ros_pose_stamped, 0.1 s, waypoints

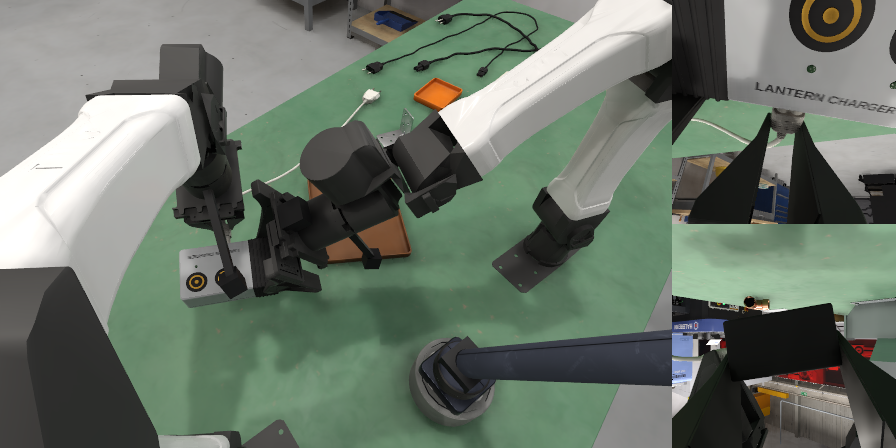R 245 122 98, 40 75 -53, -91 36 -18, 70. L 328 147 110, 44 -16 -89, 40 92 3, 19. Camera -16 213 539, 48 -37 -80, -58 -81 3
right_pose: {position: {x: 0.2454, y: 0.1223, z: 0.0980}, orientation: {x: -0.526, y: 0.697, z: 0.205, w: 0.442}}
right_gripper: {position: 0.0700}
left_pose: {position: {x: 0.3284, y: 0.1469, z: 0.1101}, orientation: {x: 0.202, y: 0.950, z: -0.035, w: 0.237}}
left_gripper: {position: 0.0188}

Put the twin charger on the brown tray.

right_pose: {position: {x: 0.2454, y: 0.1224, z: 0.0979}, orientation: {x: -0.526, y: 0.697, z: 0.205, w: 0.442}}
right_gripper: {position: 0.0599}
left_pose: {position: {x: 0.3269, y: 0.1479, z: 0.1095}, orientation: {x: 0.202, y: 0.951, z: -0.036, w: 0.232}}
left_gripper: {position: 0.0091}
